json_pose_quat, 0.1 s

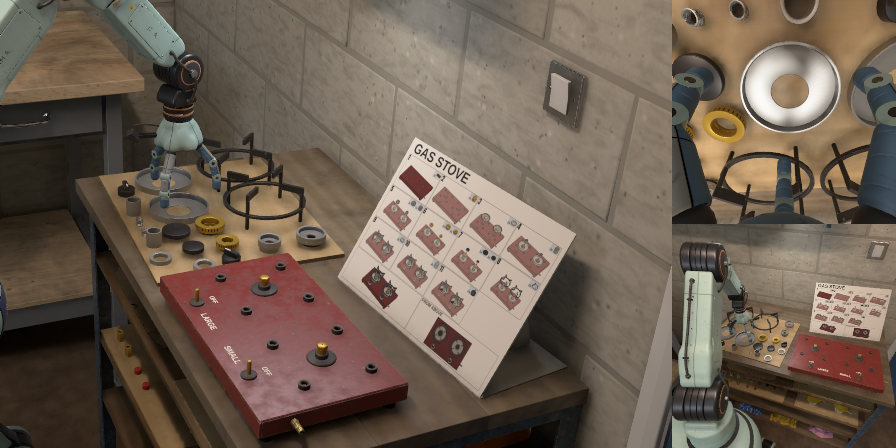R 452 155 70, 0 -1 -100, 63 78 -1, 137, tips 0 -77 146, 66 39 147, -66 39 147. Base. Camera -149 -1677 988, 42 79 -46, 90 -44 7
{"arm": {"position": [0.452, 0.155, 0.070], "rotation": [0.001, 0.333, 0.943, -0.004], "gripper": 0.137, "thumb": [0.000, -0.077, 0.146], "index": [0.066, 0.039, 0.147], "middle": [-0.066, 0.039, 0.147]}, "base": [0.000, 0.000, 0.000]}

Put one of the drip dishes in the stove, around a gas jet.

{"arm": {"position": [0.452, 0.160, 0.053], "rotation": [0.001, 0.316, 0.949, -0.001], "gripper": 0.138, "thumb": [0.000, -0.077, 0.147], "middle": [-0.067, 0.039, 0.146]}}
